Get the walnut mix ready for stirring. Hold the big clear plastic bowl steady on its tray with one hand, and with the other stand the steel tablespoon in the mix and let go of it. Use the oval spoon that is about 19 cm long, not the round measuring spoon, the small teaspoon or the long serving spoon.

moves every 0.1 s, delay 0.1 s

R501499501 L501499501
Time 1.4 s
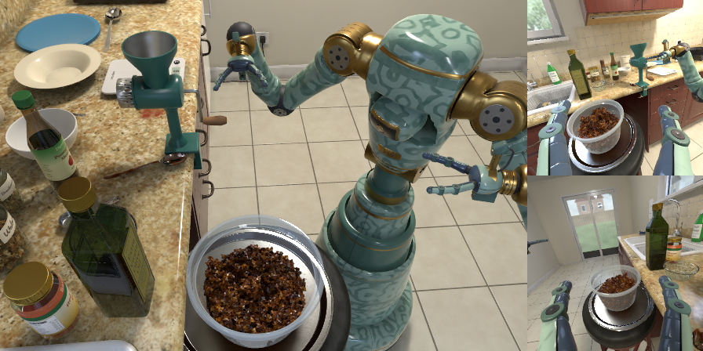C547 R490617418503507400400509498083t500451596i500549597e515669476 L566612354403507525526521594083t500550596i500451597e642660355

R501497501 L501497501
R501490501e500491501 L501490501e497493500
R501482501e501482501 L501482501e496485502
R501477501e500477502 L501476501e497479501
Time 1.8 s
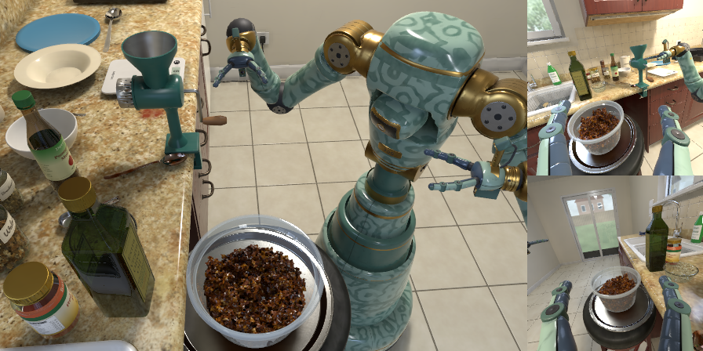C547 R490612418503507400400508498083t500450596i500549597e515664476 L566607354403507525526521594083t500550596i500451597e641657355

R501473501e497475503 L501473501e497476497
R501475501e498476502 L501475501e498477498
R501477501e500478502 L501478501e499479500
R501479501e501479502 L501480501e499481501
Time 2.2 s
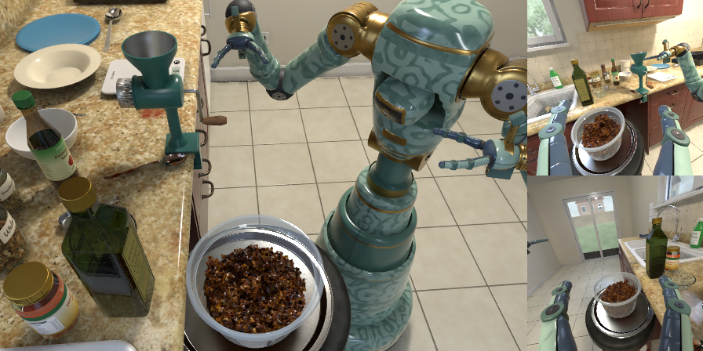C547 R490601418503507400400509498083t500450596i500549597e514654477 L567596354403507525526521594083t500550596i500451597e640646354

R500481500e502480502 L501481500e499481502
R500485500e505483501 L500485500e499484505
Re505490501 Le499491505
L501498501
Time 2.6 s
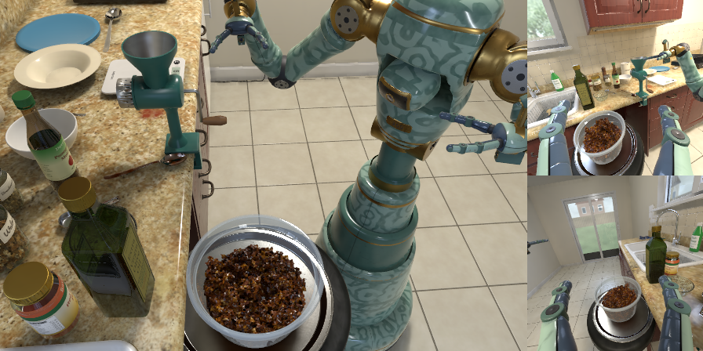C547 R490596418503507400400509498083t500450596i500549597e516647478 L566591354403507525526521594083t500550596i500451597e640640356

hold
hold
hold
R498501498502502499500t500506500i500491500 L499501498501500499500t500493500i500510500
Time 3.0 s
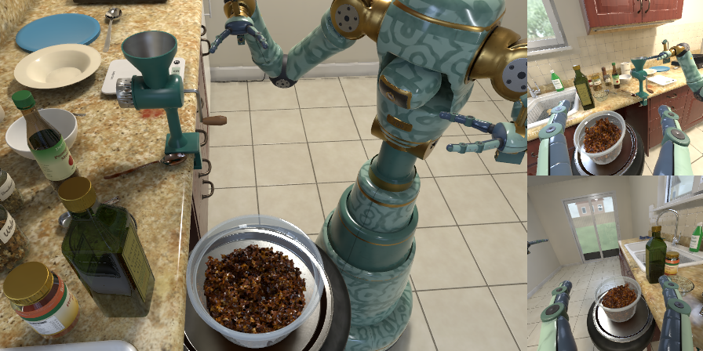C547 R490596418503507400400509498083t500450596i500549597e516647478 L566591354403507525526521594083t500550596i500451597e640640356

R494504495504504496500t500512500i500488500 L496505494503500497500t500488500i500512500
R489508490508507493500t500511500i500489500 L491510490506499495500t500489500i500511500
R485512486511510491500t500509499i500490499 L487514486509499494500t500491499i500510499
R482516483514514490500t500506500i500489500 L484517482511498492500t500493500i500511500
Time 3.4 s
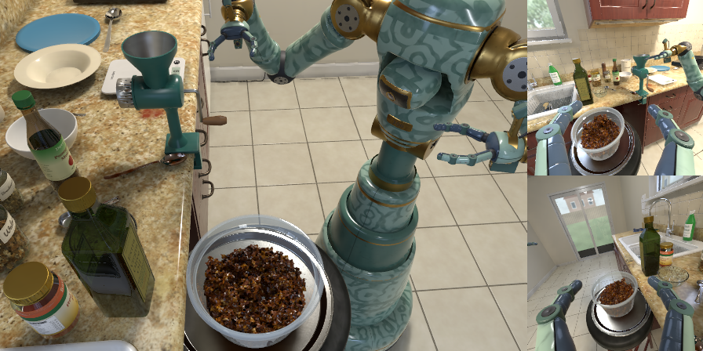C547 R485600413494519402402518510061t500463597i500535597e513644480 L562595350404511525526511596061t500536597i500465597e639639355

R481518480515517489500t500505500i500489500 L482521480513496490500t500495500i500511500
R483519480515519489500t500505500i500488500 L481524481514495490500t500495500i500505500
R486520481515520489500t500506500i500488500 L480525483514494490500t500494500i500505500
R489521484514521491500t500507500i500488500e483485493 L480525484513493490500t500493500
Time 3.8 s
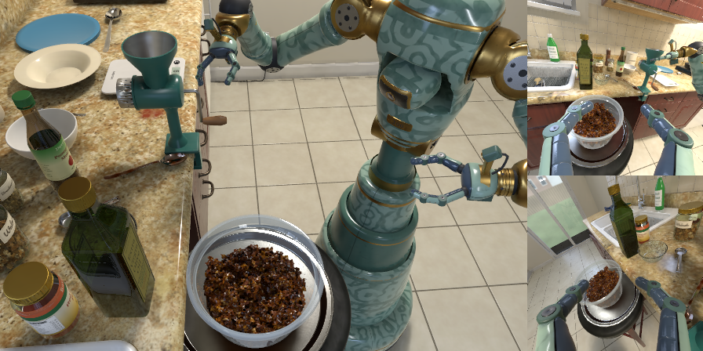C547 R477609404473543414413528541040t500470597i500522597e505635482 L553606341405521522519487597044t500529596i500474597e637638352

R490522486513522492500t500508500i500494500 L481526485513492490500t500499500i500510499
R491522488511523493500t500510500i500494500 L482527486513492490500t500482495i500530488
R492523491511524495500t500512500 L482527486513491490500t500492499i500510498
R493524494511525496500t500505499i500489497 L481527486513491490500t500501501i500491502
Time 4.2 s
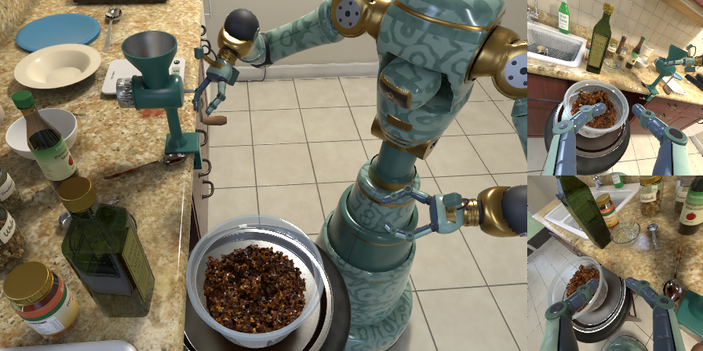C547 R472620399453561437436525573021t500482597i500514597e499631476 L545618334407532515503466594011t500516594i500494592e632639351

R494524496510525496500t500517492i500473485 L481528487514491490500t500508502
R494525498508525497500t500505499i500494498e495502477 L482529487514491489500
R493526500508526498500t500499502i500509504e493497482 L482528487513491490500
R492526503508526498500i500514506e493495484 L482528488513490490500
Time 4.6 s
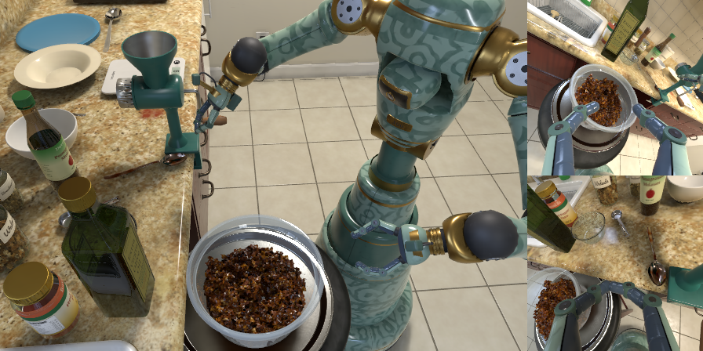C547 R468632398437571468470516594003t500489595i500503594e496631467 L536631327411544511484448584034t500523596i500478597e624640350

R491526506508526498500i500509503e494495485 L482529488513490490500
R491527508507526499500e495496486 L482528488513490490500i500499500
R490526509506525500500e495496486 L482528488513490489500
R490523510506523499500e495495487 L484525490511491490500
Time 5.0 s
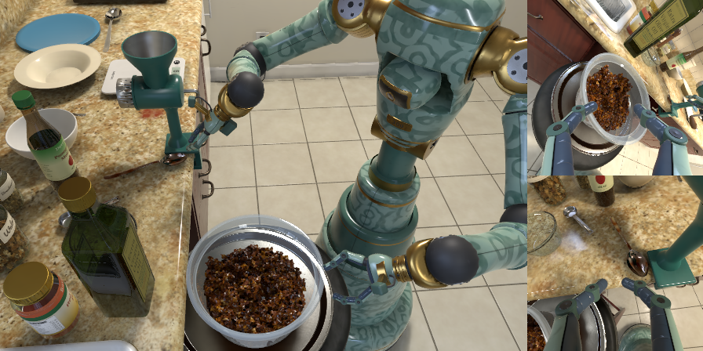C547 R463645402433574506514505599014t500487597i500512597e494629462 L526646321419558508461435565036t500524596i500477597e614640350

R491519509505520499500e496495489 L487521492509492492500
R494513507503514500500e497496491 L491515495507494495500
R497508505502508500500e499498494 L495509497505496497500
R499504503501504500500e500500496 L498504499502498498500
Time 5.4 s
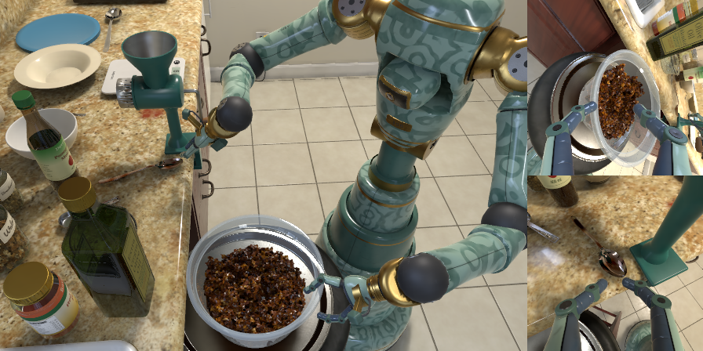C547 R460650405436573521531500595014t500487597i500512597e493628458 L523652319422562507451433556036t500524596i500477597e608639350

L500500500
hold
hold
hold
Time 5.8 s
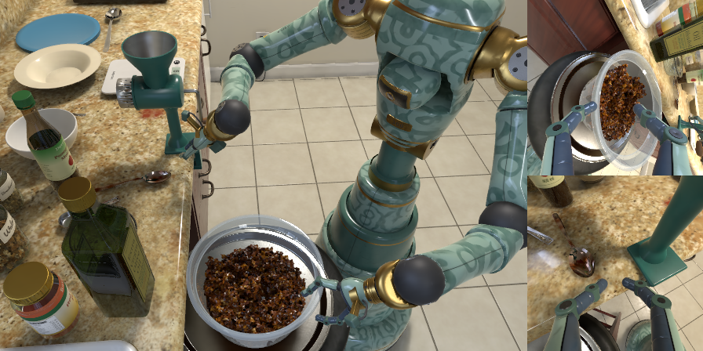C547 R460651405436573522533500595014t500487597i500512597e493628458 L523652319423563507451433556036t500524596i500477597e608639350

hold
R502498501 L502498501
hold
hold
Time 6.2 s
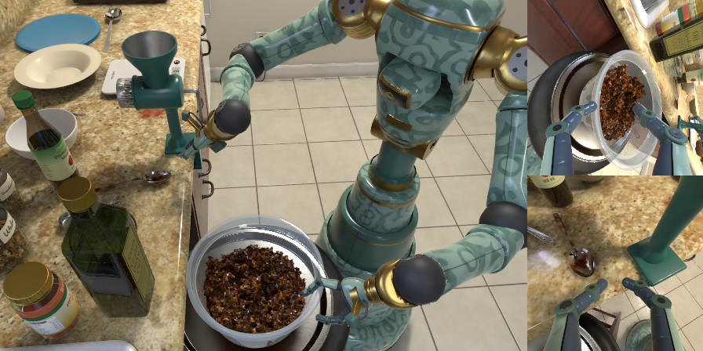C547 R460651405436573522533500595014t500487597i500512597e493628458 L523652319423563507451433556036t500524596i500477597e608639350

hold
R497500497500501500500t500505500i500495500 L501501501
R491502493500501501500e497496489 L500505501
R484504488500502502500t500506500i500494500e495491483 L499509501
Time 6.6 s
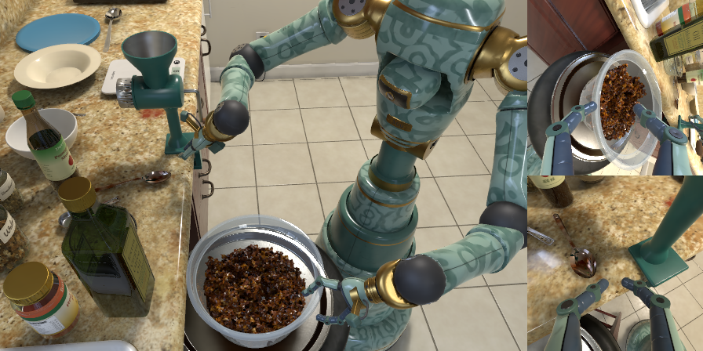C547 R458651403436573523533500594007t500491597i500509597e492627456 L523653319423563507451433556036t500524596i500477597e608640350

R479505484501503502500t500506500i500494500e494489477 L498512501
R477507482501503502500t500505500i500494500e495488474 L497515500
R478508484500503502500t500505498i500493497e497489474 L497516500
R484511490500502501500t500518489i500475482e499492480 L498514502
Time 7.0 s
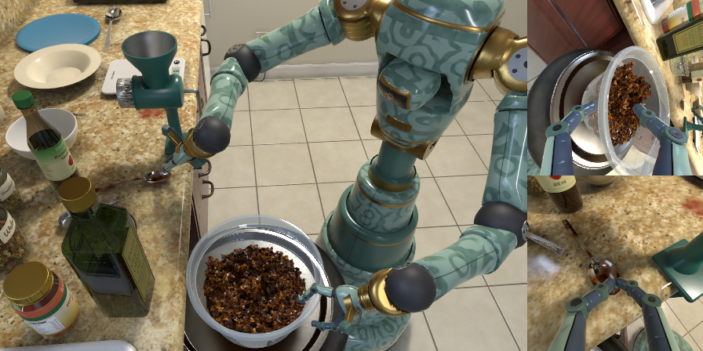C547 R448655396435571527538500593000t500496597i500504597e490622446 L521660318423563507451433556036t500524596i500477597e606641352

R490514496500501501500t500522484i500470474e500496487 L498513502
R495514500t500514492i500479487e500498492 L498511502
R498512501t500504498i500491496e501500495 L498508503
R500508501t500502499i500494498e501500496 L499505503
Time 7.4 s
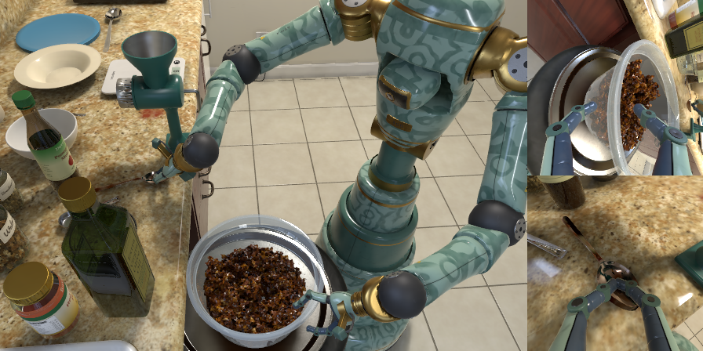C547 R444661395435570527539500592000t500498596i500504597e490621443 L520665319423563507451433556036t500524596i500477597e605642353

R501504501t500502498i500494497e500499496 L500503502
R501501501
R501501501t500510494i500485490 L500499501
Rt500523482i500469470
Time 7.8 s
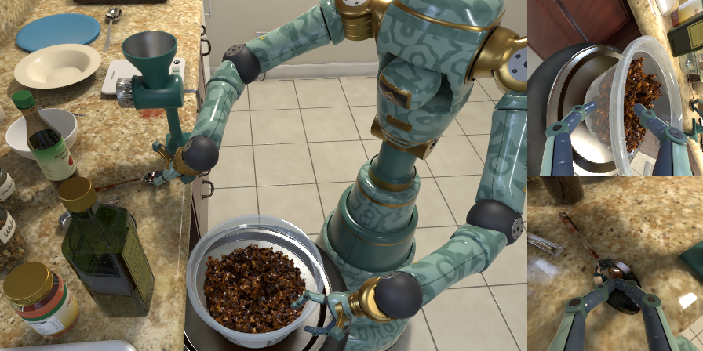C547 R444662395435570527539500592000t500496595i500503596e490620443 L519666320423563507451433556036t500524596i500477597e604642353

Rt500531467i500465447
Rt500530465i500466445
R501498501t500524477i500468462
R501497501t500504497i500482487
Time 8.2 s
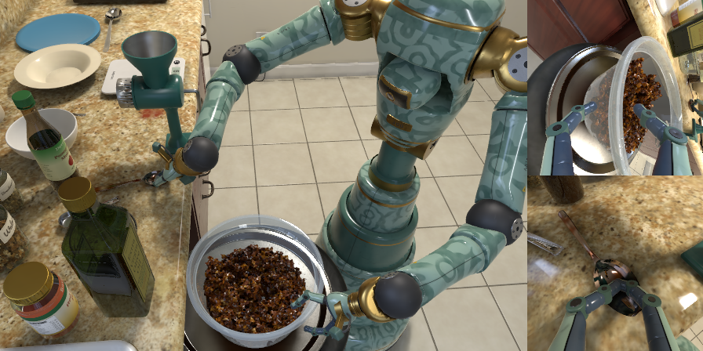C547 R444662395435571527539500592000t500501592i500503595e490620443 L519666320423563507451433556036t500524596i500477597e604642353

Rt500489504i500506501e499496497
R502498501500501500500t500486504i500509501
R502499500499503498500
R503499498498505496500t500495501e500496491
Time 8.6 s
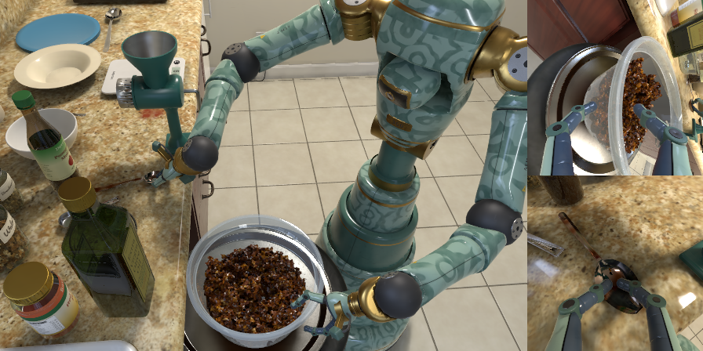C547 R445662395437572529542500591010t500489595i500509596e490619443 L519666320423563507451433556036t500524596i500477597e604642353

R505499496496508493500t500498501
R506498494494512491500e500493482
R506498492493516489500t500500501
R506498491491518488500
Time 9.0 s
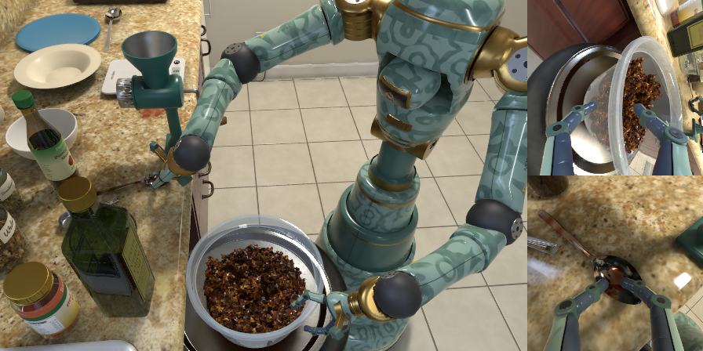C547 R447662391455583532559501581012t500488596i500512596e490616437 L519666320423563507451433556036t500524596i500477597e604642353

R507498491490519488500
R507498491489519488500i500500501
R507498491488518489500i500499500
R507498492487518490500
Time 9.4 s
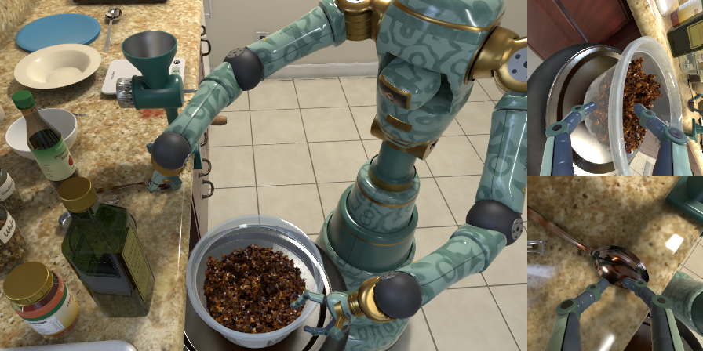C547 R450661387479594526580500561013t500488597i500512597e492615430 L519666320423563507451433556036t500524596i500477597e604642353

R507499492487519491500
R506499492487519493500
R505499492487520495500
R505499492489521496500
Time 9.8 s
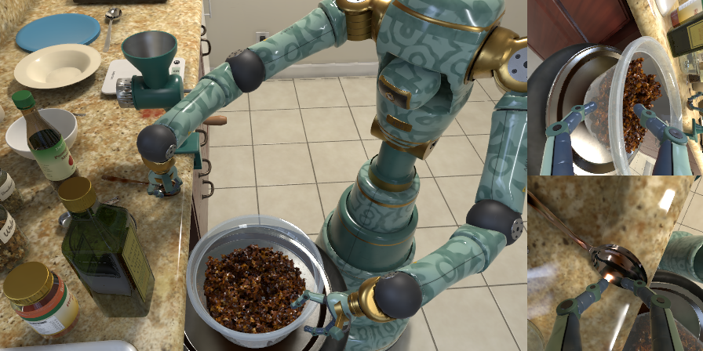C547 R452662383494599513593501537012t500488597i500511597e492615429 L519666320423563507451433556036t500524596i500477597e604642353

R505499492490522497500
R504499492491523498500
R503499493493524499500i500501501
R502499493494524500500i500501500
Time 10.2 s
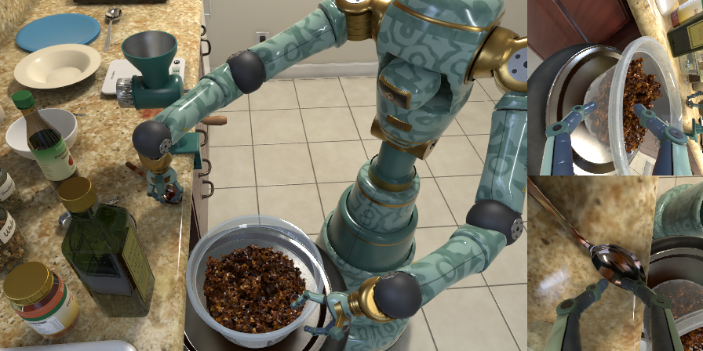C547 R453661378500600499600500498012t500488597i500511597e493616428 L519666320423563507451433556036t500524596i500477597e604642353

R502499494495524501500
R501499495495524501500
R500499496496524501500
R499499496496524501500
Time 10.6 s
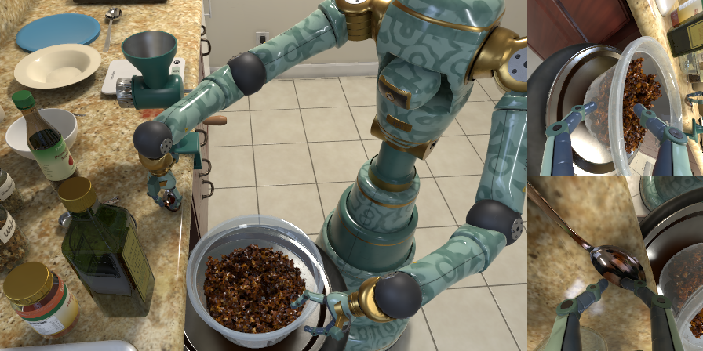C547 R452662376498600494594500466012t500488597i500511596e493617429 L519666320423563507451433556036t500524596i500477597e604642353

R499499496496524502500
R498499497496525503500
R497499498496525503500
R496499499496524504500
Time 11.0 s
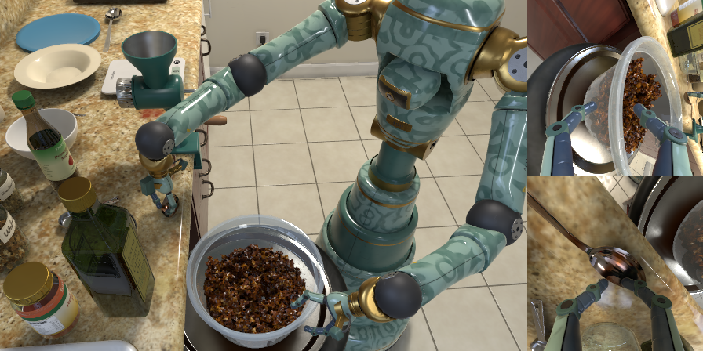C547 R451662374491599490575500434013t500488597i500511596e493618429 L519666320423563507451433556036t500524596i500477597e604642353

R496499499496524505500
R496499500496524506500
R495499500496523507500
R495499500496523508500
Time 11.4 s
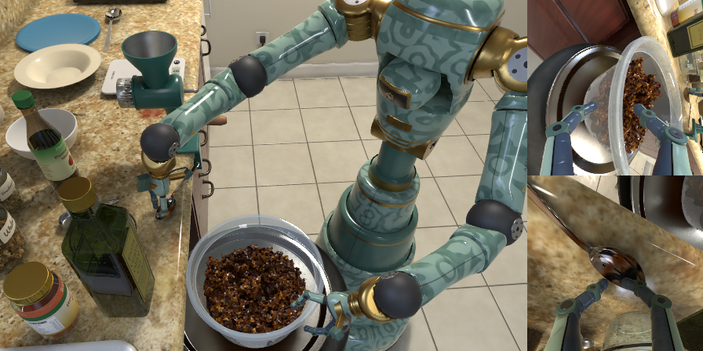C547 R448661373478597489547501412012t500488597i500511596e493619430 L519666320423563507451433556036t500524596i500477597e604642353

R495499501496522509500
R495500502497522510500i500500501
R495500502498520510500
R496499501498516509500
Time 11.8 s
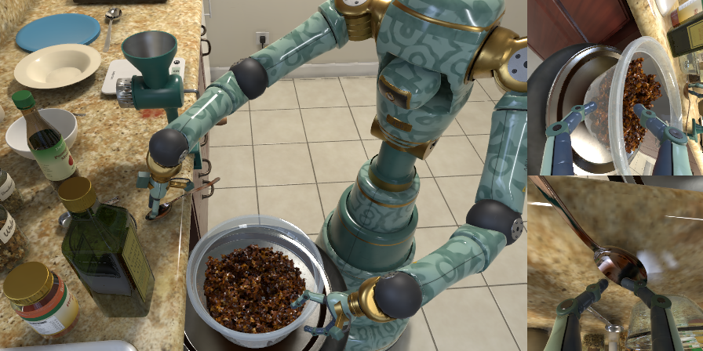C547 R445662373462592495515501401012t500488597i500511597e494621430 L519666320423563507451433556036t500524596i500477597e604642353

R498499501498511507500
R499500501499507505500
Ri500502500
hold
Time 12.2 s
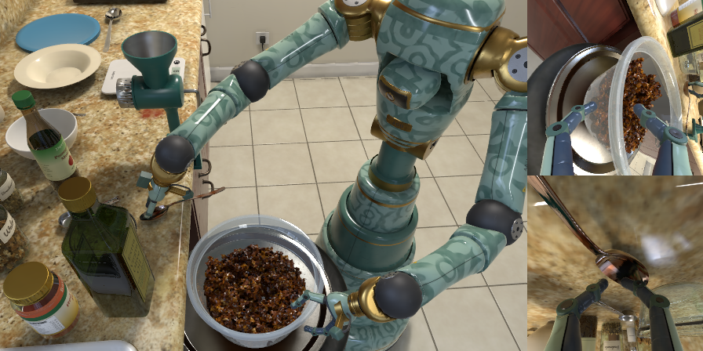C547 R443662373455589498504500400012t500488597i500511597e495622429 L519666320423563507451433556036t500524596i500477597e604642353

hold
hold
hold
R502498502
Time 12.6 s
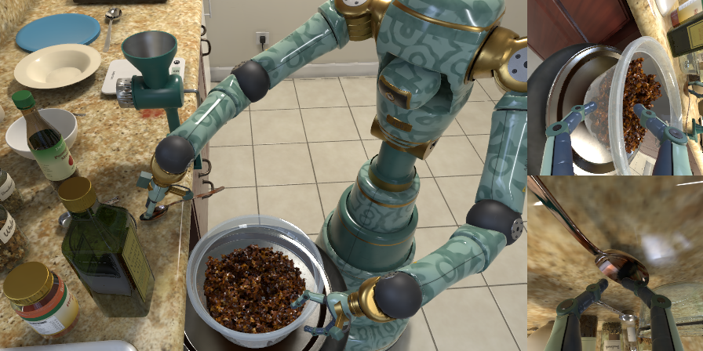C547 R443662373455589498504500400013t500488597i500512597e495622429 L519666320423563507451433556036t500524596i500477597e604642353

hold
R501499502
hold
hold
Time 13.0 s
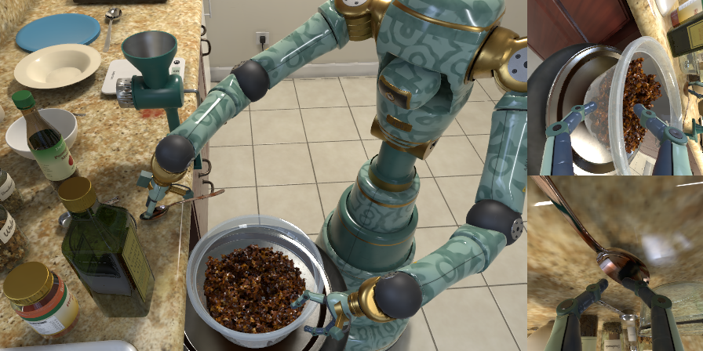C547 R443661374455589498504500400013t500488597i500512597e495622430 L519666320423563507451433556036t500524596i500477597e604642353

R502496501t500495500i500506501 Lt500495500i500505500
R502493501
R503488502i500506500 Lt500495500i500505500
R507484502498499499500 Lt500495500i500505500
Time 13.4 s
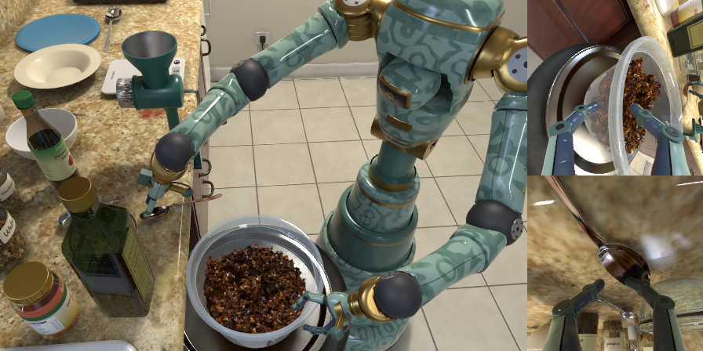C547 R444659374455589498504500400023t500483597i500517597e494621431 L519666320423563507451433556027t500519596i500481597e604642353

R515482504494498497500i500500499e498506514 Lt500495500i500505500
R524482507491496496500i500498500e497510524 Lt500495500i500505500
R534485510487493494500 Lt500495500i500505500
R543488512484491492500 Lt500495500i500505500
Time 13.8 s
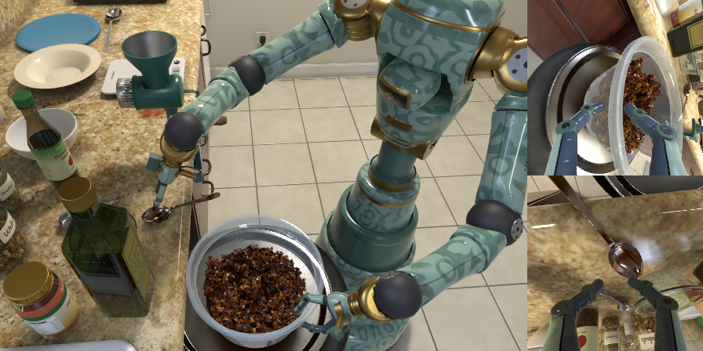C547 R454652376461591483510486402023t500483597i500517597e492625442 L519666320423563507451433556015t500513596i500487597e604642353

R547489513482491492500 Lt500495500i500505500
R548490513481491492500 Lt500495500i500505500
R547491513482491491500 Lt500495500i500505500
R546492512482491491500e513514534 Lt500495500i500502500
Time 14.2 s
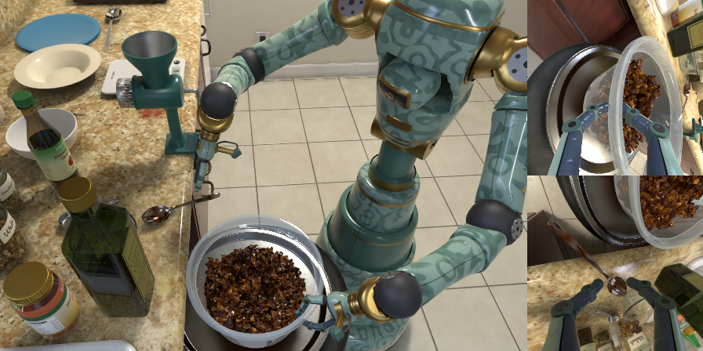C547 R475647381477586454519458411022t500483597i500516597e495630460 L519666320423563507451433556005t500507597i500491597e604642353

R539496511480495493500e521522530 Lt500497498i500506497
R530502512479499495500e530529528 Lt500493496i500513494
R519508513479504498500e540533525 Lt500489493i500519489
R510512513479509499500e550536520
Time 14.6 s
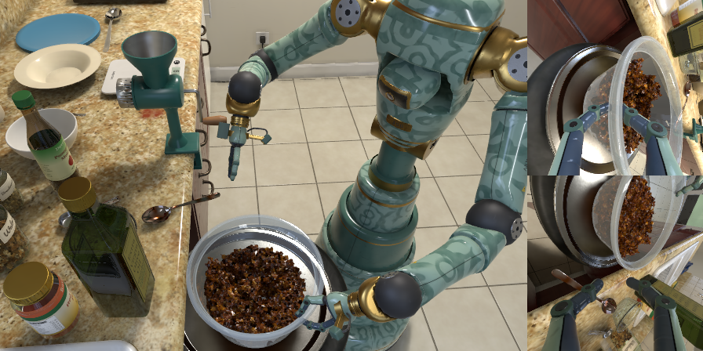C547 R488648386482566427516428432022t500483597i500516597e508642474 L519666320423563507450433556002t500505596i500492596e604642353

R505516513479512499500e559536514 Lt500489494i500518490
R503518514479513500500e565532508
R502519514479514500500e567525501
R502519513478514500500e564518496
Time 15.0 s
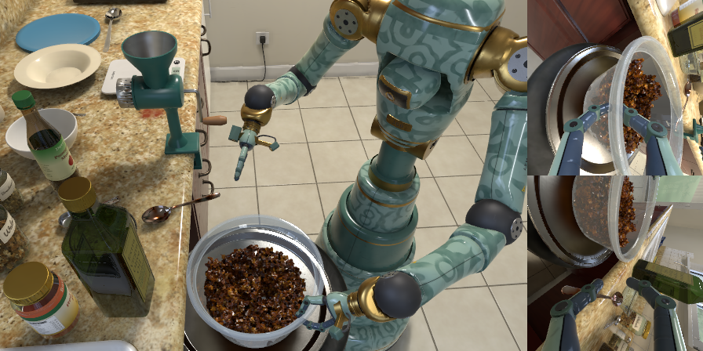C547 R488655391469543415505412453022t500483597i500516597e535656478 L519666320423563507450434556002t500505596i500493596e604642353

R502518512478513500500e554510496
R501518512479513500500e537502503
R501516512481513500500e518496510
R501513510484511500500
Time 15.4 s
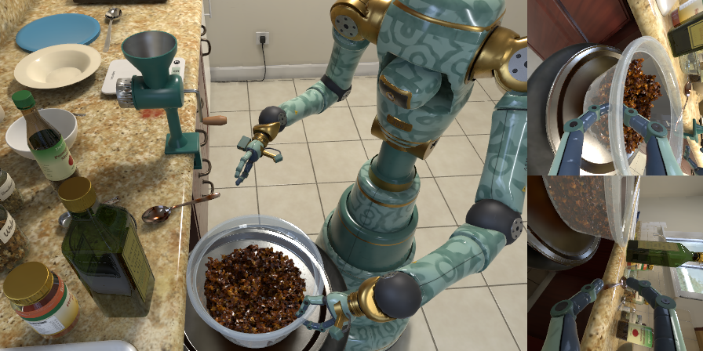C547 R488663397452516414498402483022t500483597i500516597e553657480 L519666320423563507450433556002t500505596i500493596e604642353

R501509507488507500500
R501506505492505500500
hold
R501500501
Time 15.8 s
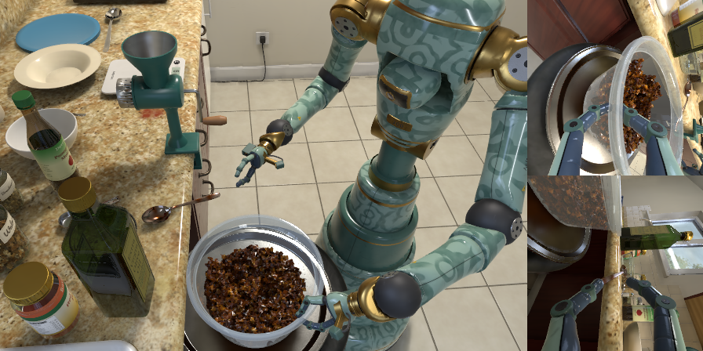C547 R488665399445506417497400495022t500483597i500516597e550655484 L519666320423563507450433556002t500505596i500493596e604642353

hold
hold
hold
hold
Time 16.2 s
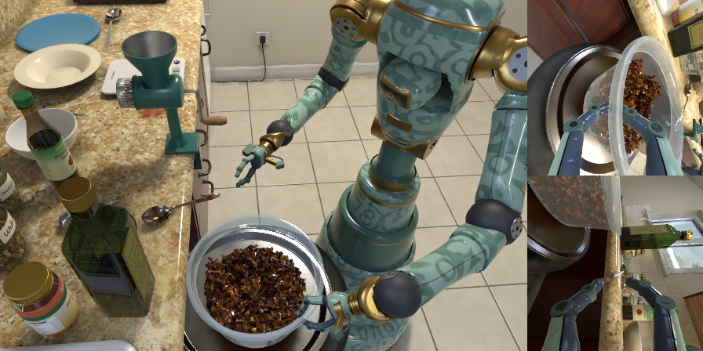C547 R488666399445506417497400495022t500483597i500516597e550655485 L519666320423563507450433556002t500505596i500493596e604642353

hold
R500499500
hold
hold
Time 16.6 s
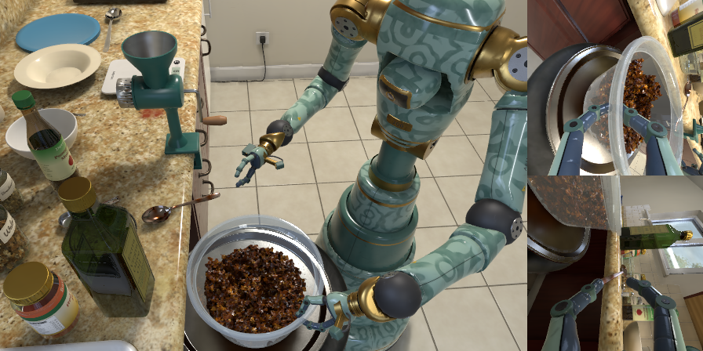C547 R488665399445506417497400495022t500483597i500516597e550655484 L519666320423563507450433556002t500505596i500493596e604642353

hold
hold
hold
hold
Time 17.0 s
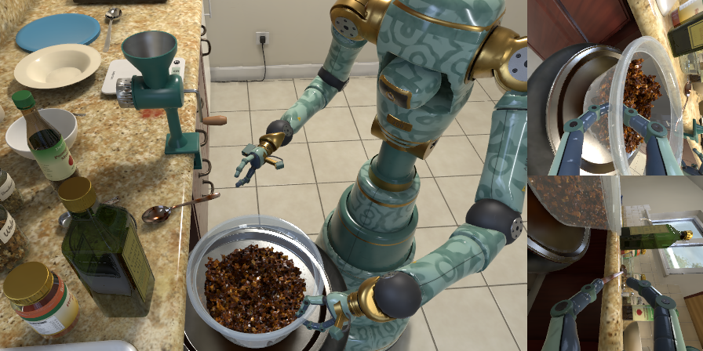C547 R488665399445506417497400495022t500483597i500516597e550655484 L519666320423563507450433556002t500505596i500493596e604642353

hold
hold
hold
hold
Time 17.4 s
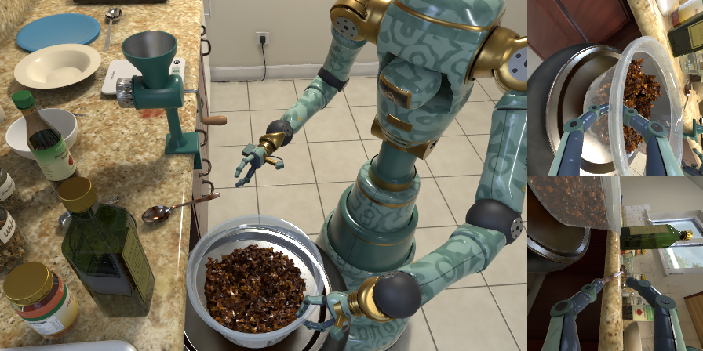C547 R488665399445506417497400495022t500483597i500516597e550655484 L519666320423563507450433556002t500505596i500493596e604642353

hold
hold
hold
hold
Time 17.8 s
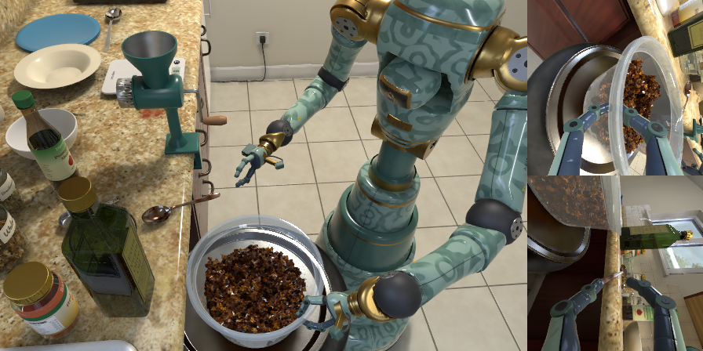C547 R488665399445506417497400495022t500483597i500516597e550655484 L519666320423563507450433556002t500505596i500493596e604642353

hold
hold
hold
hold
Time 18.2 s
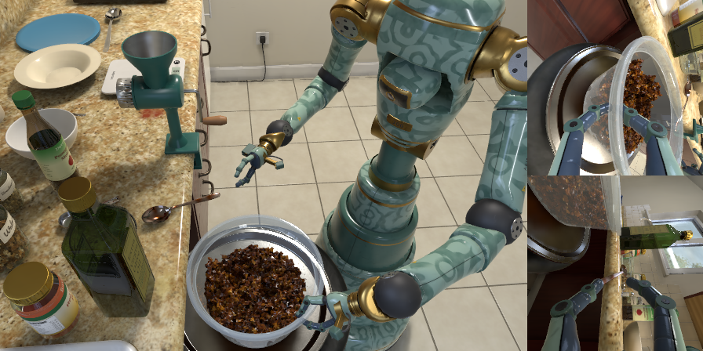C547 R488665399445506417497400495022t500483597i500516597e550655484 L519666320423563507450433556002t500505596i500493596e604642353

hold
hold
hold
hold
